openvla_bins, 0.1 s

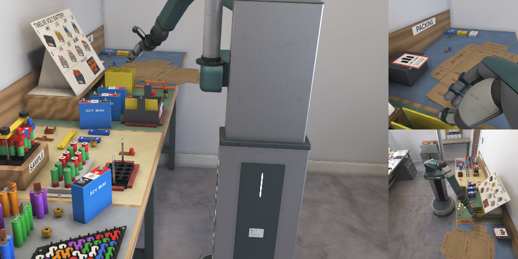R -295 -320 2024, -70 65 30, 5 -37 93, 14, tips 15 33 124, 21 61 126, 4 61 125. Base. Camera 1431, 4 -93 -37

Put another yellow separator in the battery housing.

129 136 129 128 128 128 36 128 128 128 128 128 128 128 128 128 128 128 128
